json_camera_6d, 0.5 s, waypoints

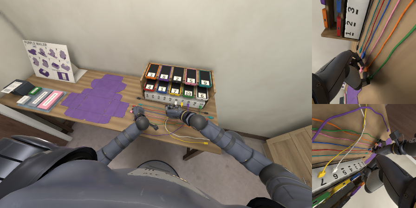R 97 5 660, -8 -68 72, -83 45 33, 0, tips 21 44 80, 17 47 124, 6 43 74, -10 41 66, -22 38 59. L -145 82 748, -56 32 77, -21 84 -50, 10, tips 18 -29 106, 18 -65 107, 6 -44 74, -10 -40 66, -22 -39 59. Base. Head 14 55. Camera 667, 0 -57 -82
{"right": {"position": [0.097, 0.005, 0.660], "rotation": [0.551, 0.574, 0.605, -0.830, 0.449, 0.330], "gripper": 0.000, "thumb": [0.021, 0.044, 0.080], "index": [0.017, 0.047, 0.124], "middle": [0.006, 0.043, 0.074], "ring": [-0.010, 0.041, 0.066], "little": [-0.022, 0.038, 0.059]}, "left": {"position": [-0.145, 0.082, 0.748], "rotation": [0.800, 0.444, 0.403, -0.213, 0.838, -0.502], "gripper": 0.010, "thumb": [0.018, -0.029, 0.106], "index": [0.018, -0.065, 0.107], "middle": [0.006, -0.044, 0.074], "ring": [-0.010, -0.040, 0.066], "little": [-0.022, -0.039, 0.059]}, "base": [0.000, 0.000, 0.000], "head": [0.241, 0.960]}

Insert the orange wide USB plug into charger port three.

{"right": {"position": [0.097, 0.006, 0.660], "rotation": [0.551, 0.574, 0.605, -0.830, 0.449, 0.330], "gripper": 0.000, "thumb": [0.021, 0.044, 0.080], "index": [0.017, 0.048, 0.125], "middle": [0.006, 0.043, 0.075], "ring": [-0.010, 0.041, 0.066], "little": [-0.022, 0.038, 0.059]}, "left": {"position": [-0.145, 0.090, 0.759], "rotation": [0.800, 0.447, 0.400, -0.217, 0.838, -0.501], "gripper": 0.011, "thumb": [0.018, -0.028, 0.106], "index": [0.018, -0.065, 0.108], "middle": [0.006, -0.044, 0.074], "ring": [-0.010, -0.040, 0.066], "little": [-0.022, -0.039, 0.060]}, "base": [0.000, 0.000, 0.000], "head": [0.243, 0.959]}
